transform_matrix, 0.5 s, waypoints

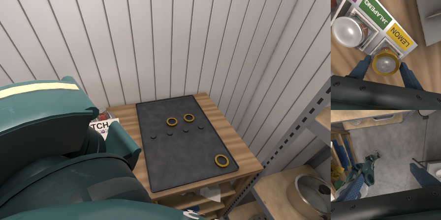R 113 -427 437, 0 0 -100, -34 -94 0, 110. L -65 769 88, -1 -1 -100, -90 -44 1, 69. Base. Head 50 42. Camera 83 64 634, 48 57 -67, 77 -64 0
right matrix: 0.942 -0.336 -0.002 0.113 -0.336 -0.942 0.000 -0.427 -0.002 0.001 -1.000 0.437; gripper: 0.110
left matrix: 0.442 -0.897 -0.007 -0.065 -0.897 -0.442 -0.006 0.769 0.003 0.009 -1.000 0.088; gripper: 0.069
base: 0.000 0.000 0.000
head: 0.872 0.731

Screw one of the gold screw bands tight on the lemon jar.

right matrix: 0.942 -0.336 -0.002 0.113 -0.336 -0.942 0.000 -0.427 -0.002 0.001 -1.000 0.436
left matrix: 0.958 -0.287 0.000 -0.065 -0.287 -0.958 -0.003 0.769 0.001 0.003 -1.000 0.088
head: 0.870 0.731
